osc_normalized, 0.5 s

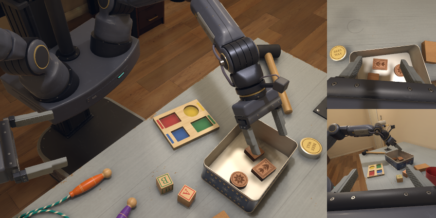R 415 -371 242, 47 87 -13, 87 -49 -8, 110. L 757 -24 127, 62 -19 -76, -30 -95 0, 86. Camera 814 -539 762, -39 53 -76, 81 59 0

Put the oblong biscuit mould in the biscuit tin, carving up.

[0.000, 0.000, 0.000, 0.000, 0.000, 0.000, -1.00, -0.161, 0.053, 0.307, 0.000, 0.000, 0.000, -1.00]
